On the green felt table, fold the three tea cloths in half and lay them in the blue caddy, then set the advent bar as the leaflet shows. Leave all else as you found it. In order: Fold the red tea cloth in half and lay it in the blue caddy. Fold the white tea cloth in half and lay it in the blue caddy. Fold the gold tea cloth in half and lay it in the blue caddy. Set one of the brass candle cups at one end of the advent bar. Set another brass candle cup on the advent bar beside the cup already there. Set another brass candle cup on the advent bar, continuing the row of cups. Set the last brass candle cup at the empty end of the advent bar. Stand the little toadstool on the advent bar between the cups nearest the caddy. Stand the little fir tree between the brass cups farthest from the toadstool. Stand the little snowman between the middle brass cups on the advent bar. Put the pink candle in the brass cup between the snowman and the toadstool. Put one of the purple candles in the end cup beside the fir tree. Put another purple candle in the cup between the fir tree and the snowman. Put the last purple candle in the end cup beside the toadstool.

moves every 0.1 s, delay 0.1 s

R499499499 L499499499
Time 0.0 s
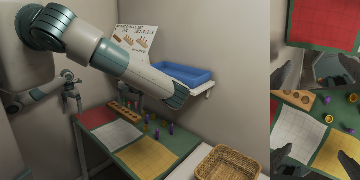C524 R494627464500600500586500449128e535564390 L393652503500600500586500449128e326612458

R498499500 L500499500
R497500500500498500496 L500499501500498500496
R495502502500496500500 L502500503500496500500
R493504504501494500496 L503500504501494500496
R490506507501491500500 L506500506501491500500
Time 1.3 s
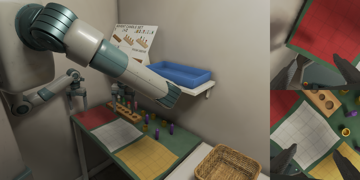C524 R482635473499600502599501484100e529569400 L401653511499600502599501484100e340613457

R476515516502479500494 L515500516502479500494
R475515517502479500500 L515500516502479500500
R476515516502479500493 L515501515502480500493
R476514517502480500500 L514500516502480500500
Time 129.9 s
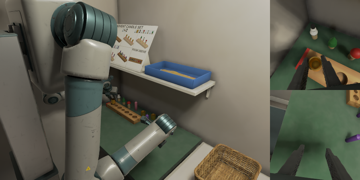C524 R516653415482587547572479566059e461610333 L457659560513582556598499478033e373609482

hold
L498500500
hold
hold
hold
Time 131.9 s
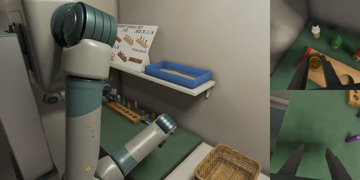C524 R516653415482587547572479566059e461610333 L455664561513582556598499478033e373609482

L499504500
L499504500
hold
L500499499
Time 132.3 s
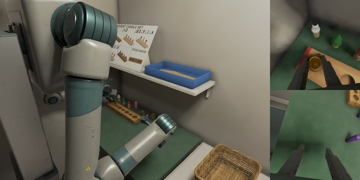C524 R516653414482587547572479566059e461610333 L455665562513582556598500478033e373609482

hold
hold
hold
L499499499
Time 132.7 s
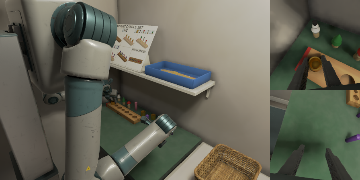C524 R516653415482587547572479566059e461610333 L456665562513582556598500478033e373609482

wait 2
L499502500
L499504500
L499505500
L499506499
L499507499
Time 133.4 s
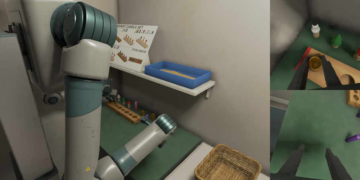C524 R516653414482587547572479566059e461610333 L456665562513582556598500478033e373609482

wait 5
L499508499
hold
L499507499
hold
hold
L499506499
L499505499
L499504499
L499503499
hold
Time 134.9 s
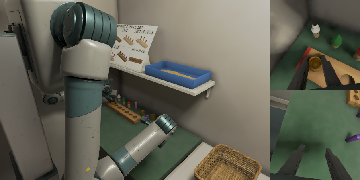C524 R516653414482587547572479566059e461610333 L456665562513581557598500478033e373609482

L499502499
L499501499
hold
hold
L499500499
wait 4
L499499500
L499498500
L499497500
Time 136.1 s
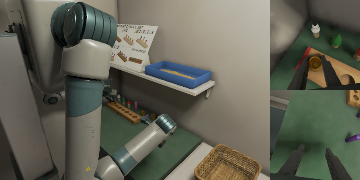C524 R516653415482587547572479566059e461610333 L455665562513582556598499478033e373609482

L500497500
hold
L500498499
hold
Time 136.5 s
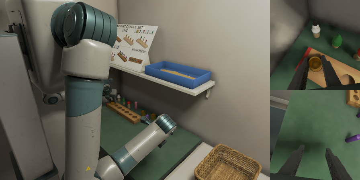C524 R516653415482587547572479566059e461610333 L455664562513582556598499478033e373609482

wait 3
L500501499
L500503499
L500506499
L499507500
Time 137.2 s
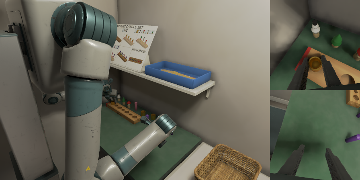C524 R516653415482587547572479566059e461610333 L456665562513582556598499478033e373609482

L499510499
L499513499
L499516499
L499518499
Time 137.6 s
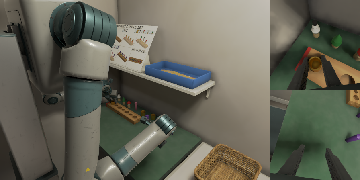C524 R516653414482586547572479566059e461610333 L456665562513581557598500479033e374609481

L499519499
L499517499
L499518499
L499519499
L499520499
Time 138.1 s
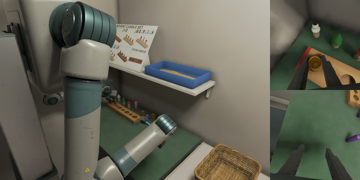C524 R516653414482586547572479566059e461610333 L456666562513581558598500479033e374609481

hold
hold
hold
L499521499
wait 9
L499518499
L499516499
L499513500
L499511500
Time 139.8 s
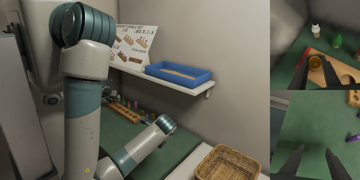C524 R516653414482586547572479566059e461610333 L456666562513580558598500479033e374609481

L499509500
L499507500
L499505500
L499504500
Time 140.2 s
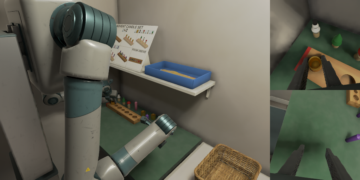C524 R516653414482586547572479566059e461610333 L456666562513581557598500479033e374609481

L499503500
L499502500
hold
hold
hold
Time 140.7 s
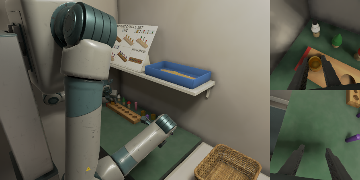C524 R516653414482587547572479566059e461610333 L456666562513582556598500479033e374609481

L499500500
L499499500
L499498500
L499497500
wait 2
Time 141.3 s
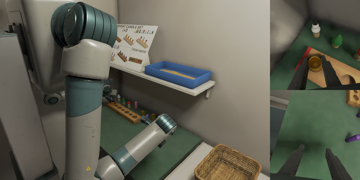C524 R516653415482587547572479566059e461610333 L455665562513582556598499478033e373609481

hold
L500499499
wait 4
L500499499
hold
hold
L500500499
L500501499500500500525
hold
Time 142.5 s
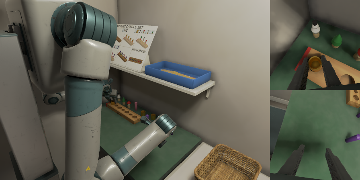C524 R516653415482587547572479566059e461610333 L456665562513582556598499478033e374609481

L499501499
hold
L499500499
L499498499
L499495498
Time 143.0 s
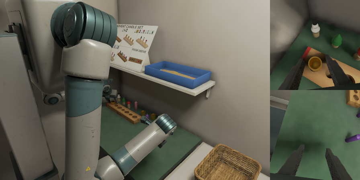C524 R516653414482587547572479566059e461610333 L456665562513582556598500478058e374609481

L499489498
L498483497
L498478496
L499476494
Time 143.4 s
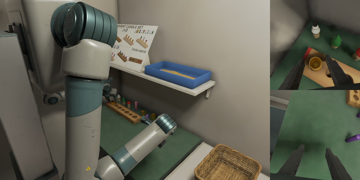C524 R516653415482587547572479566059e461610333 L455662561513582556598499478058e373609481

L502479493
L507485491500502500500
L515490486500504500500
L522493480501507500500e506501499
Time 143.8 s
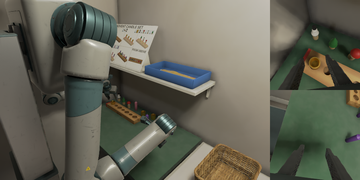C524 R516653415482587547572479566059e461610333 L456656559513582556597499477058e373609481

L529494474501510500500
L535495470500512500500
L541495466500514500500
L544496464500515500500
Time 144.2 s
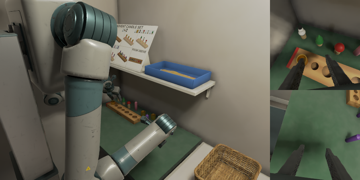C524 R516653415482587547572479566059e461610333 L466654550519582554594500467058e375610480

L546497463500516500500
L545497463500516500500e517502500
L544498465500515500500e518502501
L542499468500514500500
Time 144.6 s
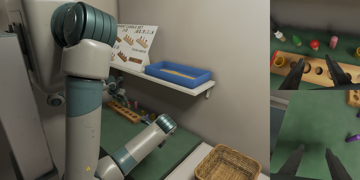C524 R516653414482587547572479566059e461610333 L481653538528582550587500450058e381611479

L543500470500514500500
L545501472500514500500
L548503474500514499500
L548505477499513499500
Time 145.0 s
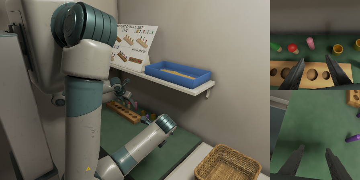C524 R516653414482587547572479566059e461610333 L495654528535582545578501437058e388611479

L546507483499512499500
L541509489500510500500
L532512497500506500500
L524515503
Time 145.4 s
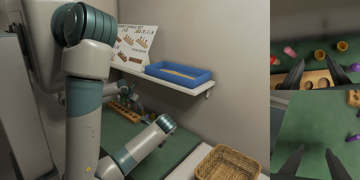C524 R516653414482587547572479566059e461610333 L510656522541582540569501428058e398611480

L516520507
L512522509e512497507
L509523507e509497506
L507520507e508498505
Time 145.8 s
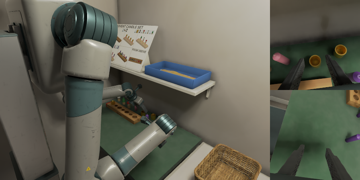C524 R516653414482587547572479566059e461610333 L516663524542582539568500427058e405610481

L505515504e506498502
L503509503e504499501
L501504501e502499500
Le501500500
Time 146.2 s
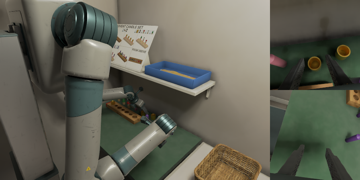C524 R516653414482587547572479566059e461610333 L519668526542582539568500427058e407609482

L499500500
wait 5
L498499500
hold
hold
L499499500500501500460
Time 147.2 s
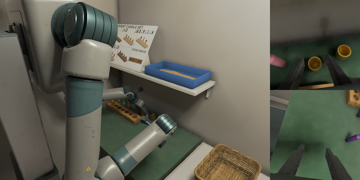C524 R516653414482587547572479566059e461610333 L518669526542582539568500427058e407609482

L499499500500501500460
L499499500500500500460
L499499500500500500490
L499499500500500500490
L499499499500500500490
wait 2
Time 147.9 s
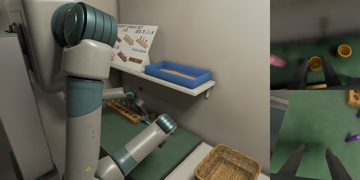C524 R516653414482587547572479566059e461610333 L518669526542582539568500426034e407609482

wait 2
L499495500
L499490500500500499500
L498481500
L495474499
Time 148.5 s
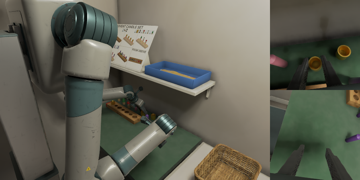C524 R516653414482587547572479566059e461610333 L518667526542582539568500427034e407609482

L489472498
L482474497500499500500
L469479498500496500500
L457484500500493500500
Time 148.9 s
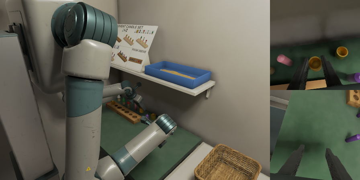C524 R516653414482587547572479566059e461610333 L514659525542582539568500427034e403610483

L448489503500491500500
L446493506500490500500
L448496513500490500500
L451498519500490500500e467498499
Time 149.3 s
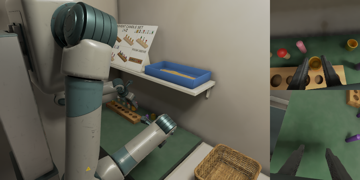C524 R516653414482586547572479566059e461610333 L498655527539582543575499434034e391611480

L453500525501490500500e469497503
L454501527500490500500e470496504
L456501528500490500500e473496504
L460502527500491500500e476495504
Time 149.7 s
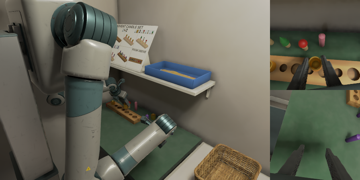C524 R516653415482587547572479566059e461610333 L483656535533582547582499443034e380610481

L468505522500493500500
L476509517501495500500
L484510511501496500500
L490509507
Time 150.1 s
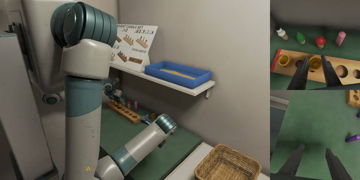C524 R516653415482587547572479566059e461610333 L473658543530582549586499449034e373609482

L495506503
hold
hold
L499499499
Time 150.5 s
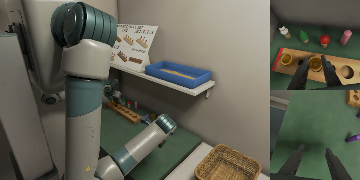C524 R516653415482587547572479566059e461610333 L471660545529582550587499451034e372609481

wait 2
L500499499
L500500499
L500501498
L500503498
L499504499
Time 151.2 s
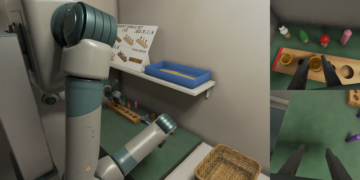C524 R516653415482587547572479566059e461610333 L471660544529582550587499451034e372609481

L499505499
L499505499
L500506499
L500505499
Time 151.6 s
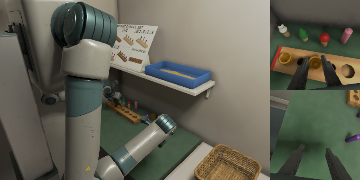C524 R516653415482587547572479566059e461610333 L471662544529582550587499451034e372609481

L500505500
L499505500
L499505500
L499504499
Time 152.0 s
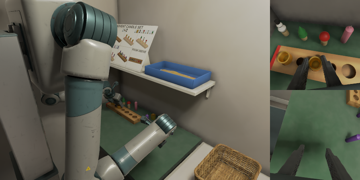C524 R516653415482587547572479566059e461610333 L471664544529582550587499451034e372609480

hold
L499499499
hold
hold
hold
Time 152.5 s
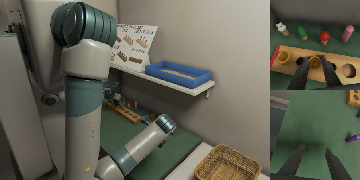C524 R516653415482587547572479566059e461610333 L471665544529581550587499451034e372609480

hold
hold
L500499500500500500524
hold
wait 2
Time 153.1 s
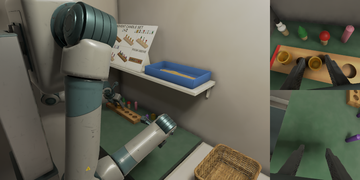C524 R516653415482587547572479566059e461610333 L471665544529582550587499451058e372609480

L499498499
L499496498
L498492498
L498486497
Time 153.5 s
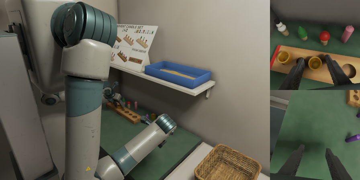C524 R516653415482587547572479566059e461610333 L471664544529582550587499451058e372609480

L498481497
L498478496
L500479495
L504484494500502500500
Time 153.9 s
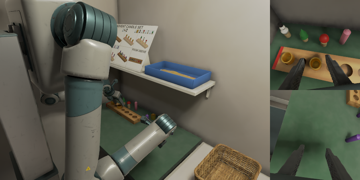C524 R516653415482587547572479566059e461610333 L470658543529582550587499451058e371609480

L512489491500504500500
L522493486500507500500
L532495480500510500500
L540496475500514501500
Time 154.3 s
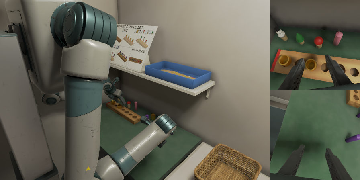C524 R516653415482587547572479566059e461610333 L475655540531582549584499446058e373609481

L546496473500516501500
L550496472500517500500e527500513
L551497472499517500500e529499513
L549498475499517500500
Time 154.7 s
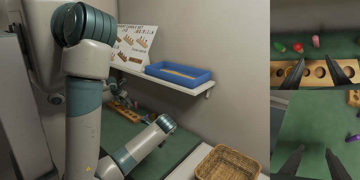C524 R516653414482587547572479566059e461610333 L490654531539582542574500432058e381610483

L548498479500516500500
L546499484500514500500
L546500488500513499500
L547500491500513499500
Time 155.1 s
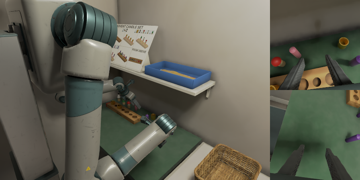C524 R516653414482587547572479566059e461610333 L506654524545582535561500421058e391609486

L546500494500513499500
L546500493500512500500
L544502490499510500500
L542504485500508500500
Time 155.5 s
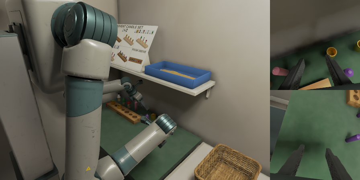C524 R516653415482587547572479566059e461610333 L522654521550582528549500413058e403607490

L538508481500507500500
L531514482500505500500
L522518485
L512522492
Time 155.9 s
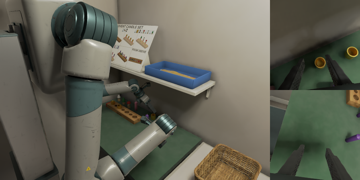C524 R516653414482587547572479566059e461610333 L534658516551582524542500409058e414606489

L506522496
L502522499
L500518499
L499513499
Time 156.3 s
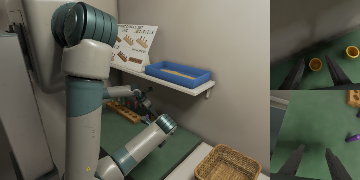C524 R516653414482587547572479566059e461610333 L537666514552582524542500409058e417606487

L499508500
hold
L499501500
hold
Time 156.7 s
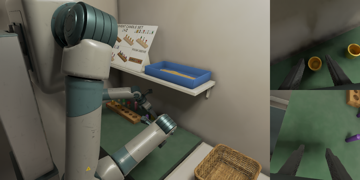C524 R516653414482587547572479566059e461610333 L537669514552582524542500409058e418606486

hold
L499499500500500500460
L499499500500500500460
L499499500500500500460
L499499500500500499490
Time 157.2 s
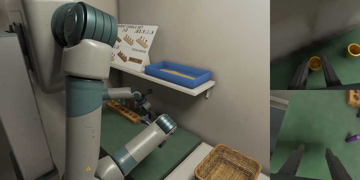C524 R516653414482587547572479566059e461610333 L537669514552582524542500409034e418606486

L499499500500500499490
L499499500500500500490
hold
hold
hold
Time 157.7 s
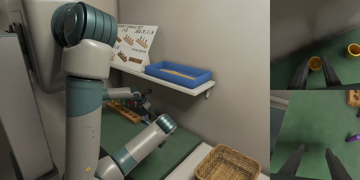C524 R516653414482587547572479566059e461610333 L537669514552582524542500409034e418606486

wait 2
L498495500
L497490501500500499500
L494481503
L489475506500498499500
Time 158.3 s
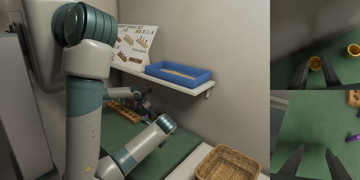C524 R516653414482587547572479566059e461610333 L536667514552582524542500409034e417606486

L479473509500496499500e482501508
L468476512500493500500e474503506
L457482515501491500500e466505503
L451487515500489500500
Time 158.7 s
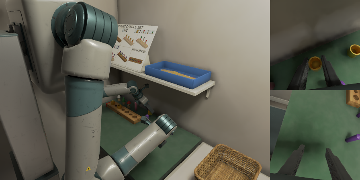C524 R516653414482586547572479566059e461610333 L529659518551582526546500411034e412606488

L447492514500488500500
L446496511500488500500
L444498508501488500500
L444499507501488500500
